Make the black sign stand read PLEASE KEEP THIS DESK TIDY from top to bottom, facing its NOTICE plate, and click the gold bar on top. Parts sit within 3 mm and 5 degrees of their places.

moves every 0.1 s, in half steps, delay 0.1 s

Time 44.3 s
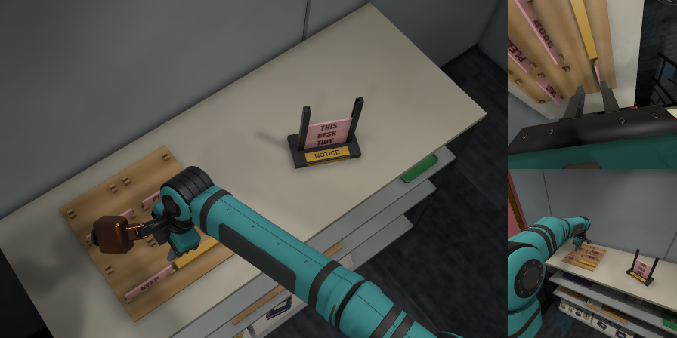C562 R457830372475596487557504418030

R435564437
R455550458
R473536474
R486520485
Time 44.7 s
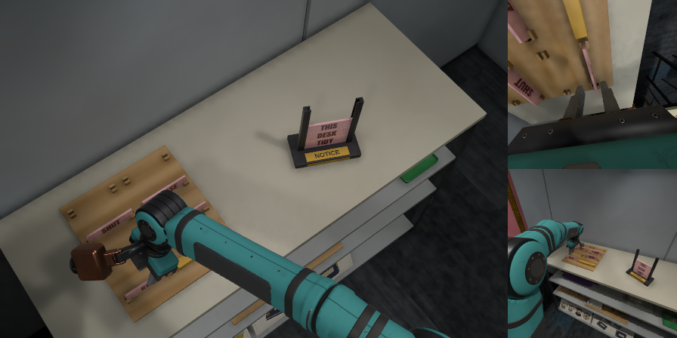C562 R447840363476596483560500420030

R495508494499500501500
hold
hold
hold
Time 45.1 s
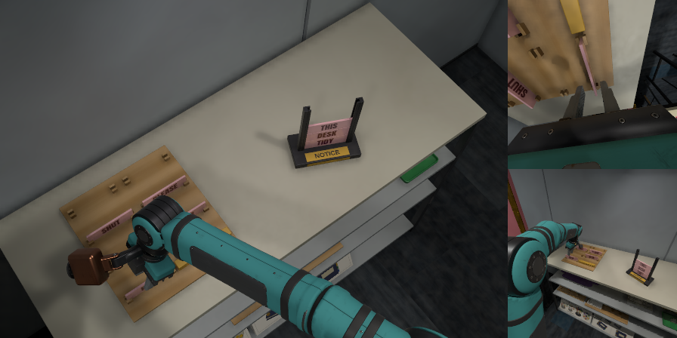C562 R446842362476595482560500420030

hold
hold
R503498500
R504498502
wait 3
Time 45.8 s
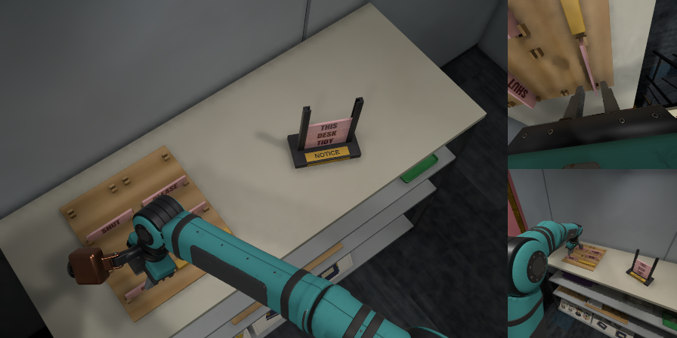C562 R446842362476595482560500420030

hold
R503512500
R503524500
R503538500
R501542499
R501536499
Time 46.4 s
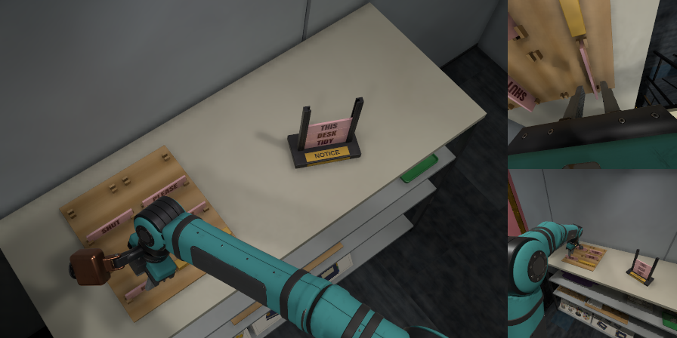C562 R446845362476595482560500420030

R501526499
hold
hold
hold
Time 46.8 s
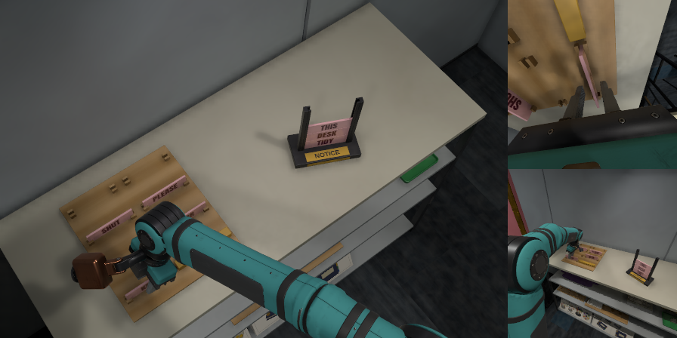C562 R446850362476595482560500420030

R503498500500500500470
hold
hold
hold
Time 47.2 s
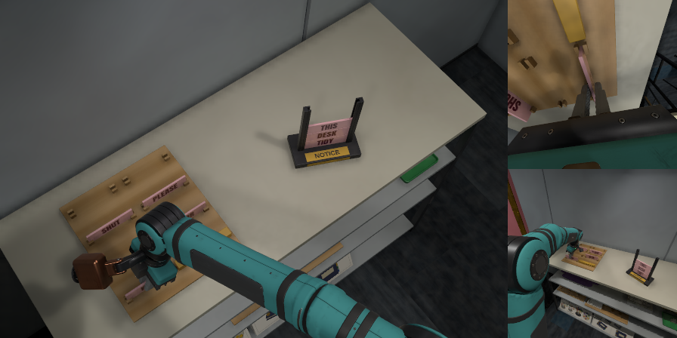C562 R446851362476595482560500420005

hold
hold
R501476499
R504454502
R510426507501500501500
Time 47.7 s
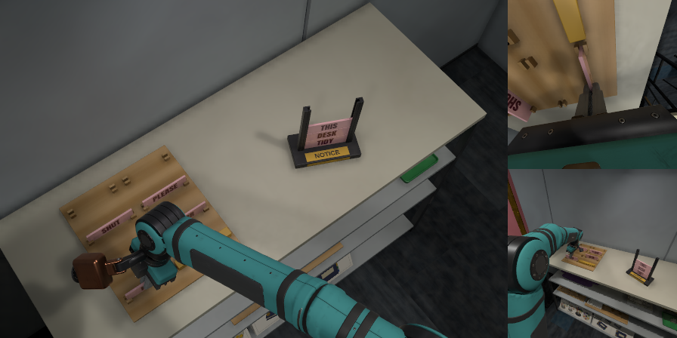C562 R446850362476595482560500420004

R519410515501502501500
R532404528504504502500
R547404541504506502500
R565404557507508502500
